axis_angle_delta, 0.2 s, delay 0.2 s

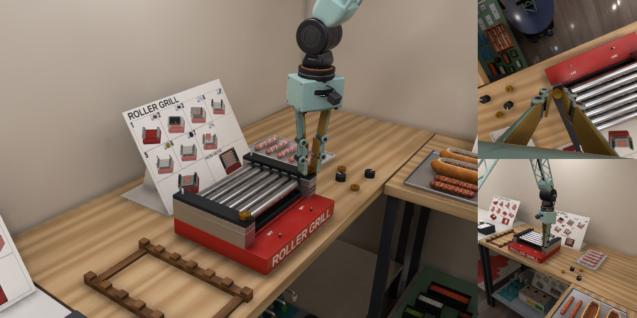R 725 5 143, -1 0 -100, 51 86 -1, 25. Base. Camera 195 1043 688, 54 -73 -42, -80 -60 1

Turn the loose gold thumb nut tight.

position: 0.0 0.0 0.0; rotation: 0.00 -0.01 -1.00 15.7; gripper: 0.0
base: 0.0 0.0 0.0
